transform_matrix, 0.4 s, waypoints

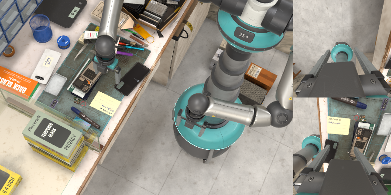R 295 -409 115, 0 0 -100, 0 -100 0, 80. L 338 -35 110, 0 0 -100, 0 -100 0, 80. Camera 994 47 1728, -39 -16 -91, -46 89 4
right matrix: 1.000 0.001 -0.001 0.295 0.001 -1.000 0.000 -0.409 -0.001 0.000 -1.000 0.115; gripper: 0.080
left matrix: 1.000 0.000 -0.001 0.338 0.000 -1.000 0.000 -0.035 -0.001 0.000 -1.000 0.110; gripper: 0.080

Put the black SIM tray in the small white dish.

right matrix: 1.000 0.000 0.000 0.295 0.000 -1.000 -0.001 -0.409 0.000 0.001 -1.000 0.080
left matrix: 1.000 0.000 0.000 0.337 0.000 -1.000 0.000 -0.035 -0.001 0.000 -1.000 0.074
